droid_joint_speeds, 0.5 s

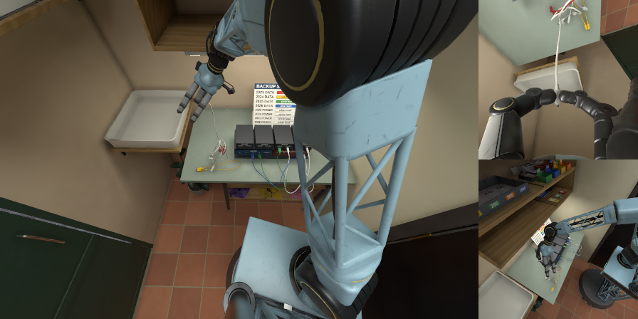R joints -56 23 -19 96 -142 -46 24, 571 561 422, 6 48 -88, -99 13 0, 3, tips 0 -15 157, 30 126 156, 0 11 159, -30 126 155. Torso joints 599. Base. Camera 8 224 897, 53 16 -83, 28 -96 0

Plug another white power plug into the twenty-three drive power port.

[0.00, -0.01, -0.02, -0.07, -0.05, -0.10, 0.02, 1.00, 0.000, 0.000, 0.000, 0.000, 0.000, 0.000, 0.000, 0.000, 0.000, 0.000, 0.000, 0.000, 0.000, 0.000, 0.000, 0.000]
